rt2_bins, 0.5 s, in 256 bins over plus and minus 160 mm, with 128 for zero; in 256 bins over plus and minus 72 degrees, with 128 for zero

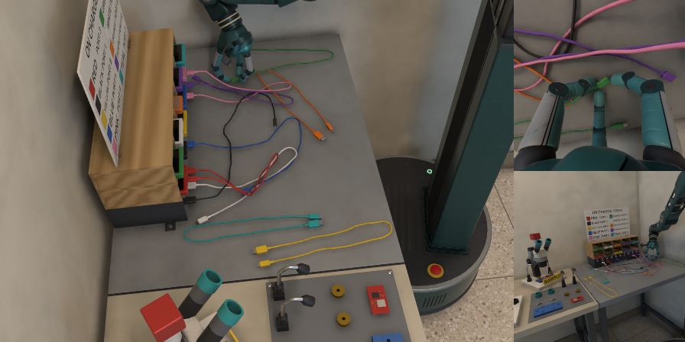R 525 -55 16, 4 4 -100, 83 -56 1, 24, tips 0 -16 153, 25 15 151, -14 8 152. Base. Camera 245 1081 1058, 13 -61 -78, -99 -14 -6

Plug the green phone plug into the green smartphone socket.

0 129 128 130 128 128 128 210 128 127 128 128 129 129 129 127 127 128 128 128
